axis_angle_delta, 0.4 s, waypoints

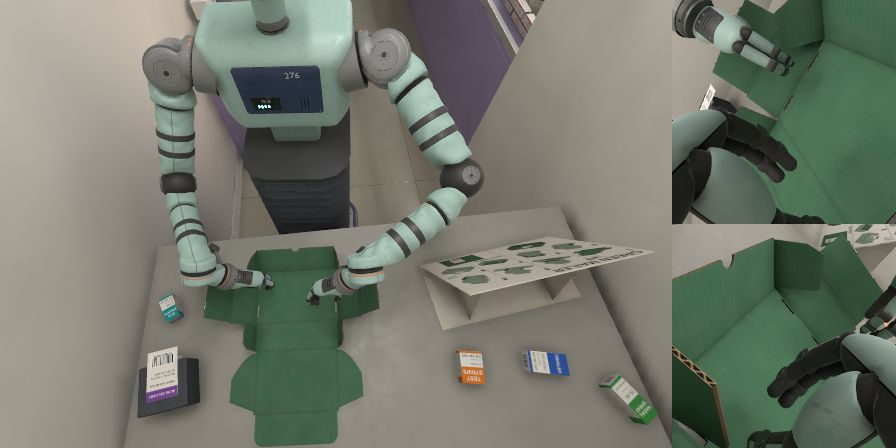R 434 -99 866, 6 0 -100, -3 100 -1, 27, tips 13 19 104, 20 59 105, 7 60 105. L 478 93 902, 23 1 -97, -4 100 0, 38, tips 13 -13 104, 18 -64 105, 4 -64 105. Base. Camera 648 152 1713, -43 -4 -90, -1 100 -4

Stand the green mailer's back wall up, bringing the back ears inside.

right position: -0.1 8.4 -1.2; rotation: 0.28 -0.96 0.03 1.0; gripper: 7.0; thumb: 0.0 -2.1 0.0; index: -0.2 2.2 0.0; middle: -0.3 2.2 0.0
left position: 6.2 3.8 -0.2; rotation: 0.86 -0.47 0.20 8.8; gripper: 3.5; thumb: 0.0 -0.2 0.0; index: 0.0 0.0 0.0; middle: 0.0 0.0 0.0
base: 0.0 0.0 0.0
